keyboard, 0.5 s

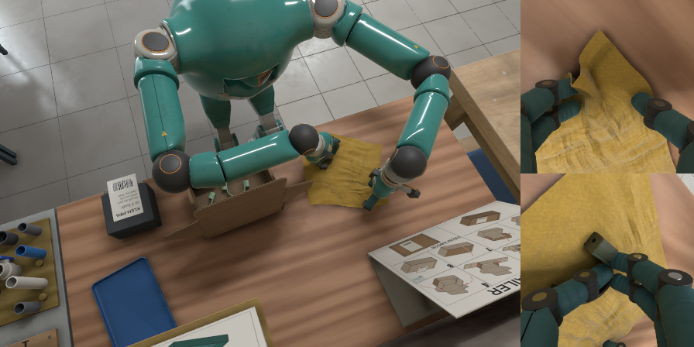R 212 846 394, 45 86 26, 53 -49 69, 0, tips 0 -4 143, 12 7 146, -12 9 147. L 325 850 265, 0 100 1, -52 0 -86, 44, tips 0 30 144, 12 -30 145, -12 -32 145. Base. Camera 1646, 1 93 36, 100 -1 0

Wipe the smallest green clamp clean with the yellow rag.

R> a15 r1 w14 thumb 0 4 -4 index 0 -4 -3 middle 0 -3 -3 L> z3
